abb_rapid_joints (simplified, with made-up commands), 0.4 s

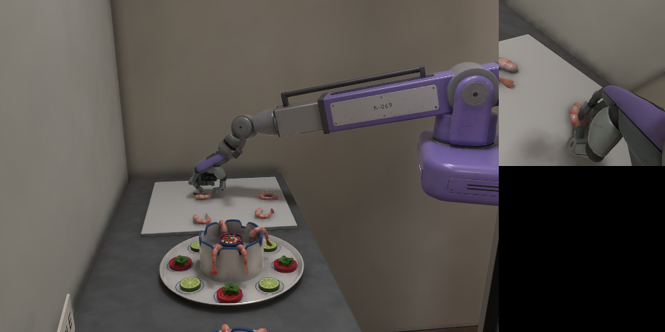R joints 1 77 105 12 -41 -19, 728 33 24, 0 0 -100, 98 21 0, 10, tips 17 27 104, 18 68 105, 7 37 86, -9 32 78, -19 32 70. Torso joints 703. Base. Camera 244 1231 532, 27 -91 -31, -96 -28 -1
MoveAbsJ [0.6,77.3,104.9,11.7,-41.3,-18.9], v10, fine, tool0;
g_MoveTo 9.9;
Set_thumb [17.0,27.3,103.7];
Set_index [17.6,67.7,104.8];
Set_middle [6.6,36.6,86.4];
Set_ring [-8.9,31.6,78.0];
Set_little [-18.6,32.1,70.0];
Set_torso [703.3];
Set_base [0.0,0.0,0.0];

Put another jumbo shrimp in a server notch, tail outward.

MoveAbsJ [0.4,75.6,108.3,11.0,-39.5,-17.6], v50, fine, tool0;
g_MoveTo 10.0;
Set_thumb [16.9,27.2,103.7];
Set_index [17.1,67.8,104.7];
Set_middle [6.6,36.6,86.5];
Set_ring [-8.9,31.5,77.6];
Set_little [-18.2,32.2,70.4];
